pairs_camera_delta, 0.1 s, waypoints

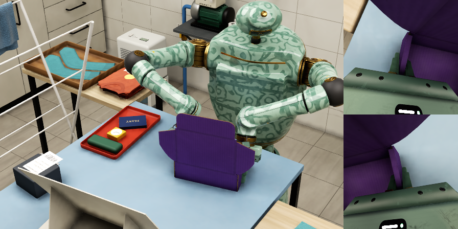R 31 181 1881, -12 97 20, -93 -18 31, 9. L 235 220 1809, -11 98 17, -93 -16 33, 10. Base. Camera 1186, -2 -84 -54

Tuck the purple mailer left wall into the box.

R: position x=+0 y=+4 z=+1 rotation rx=-1.0 ry=-0.4 rz=+0.3 grip=-3 | L: position x=+0 y=+3 z=+0 rotation rx=+0.1 ry=-1.3 rz=+1.0 grip=-2 | base forward=+0 left=+0 turn_left=+0.0
